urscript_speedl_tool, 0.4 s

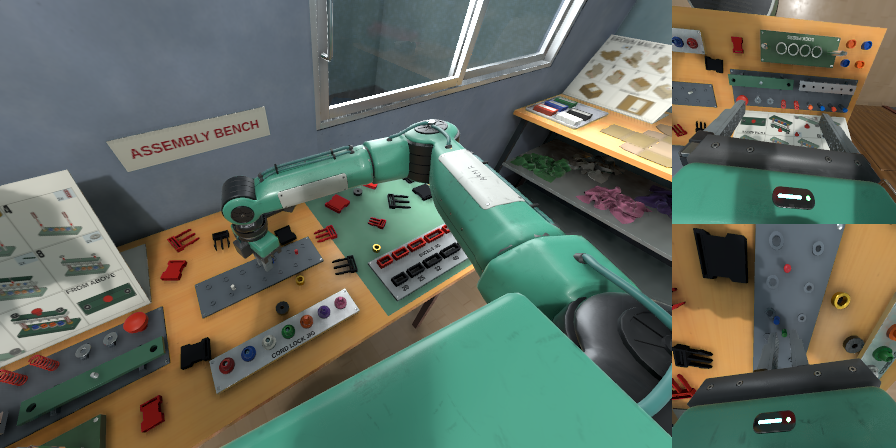R -175 533 358, 1 100 0, 75 -1 -66, 17. L -502 284 54, 1 100 -1, -91 0 -42, 110. Base. Camera 570, 0 74 68, 100 0 0

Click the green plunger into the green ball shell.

speedl(in_tool([0.000, 0.003, 0.022, 0.00, 0.00, 0.00]), a=5) # right
rq_move(216) # right
speedl(in_tool([0.000, 0.000, 0.000, 0.00, 0.00, 0.00]), a=5) # left
rq_move(0) # left
set_base([0.000, 0.000, 0.000])
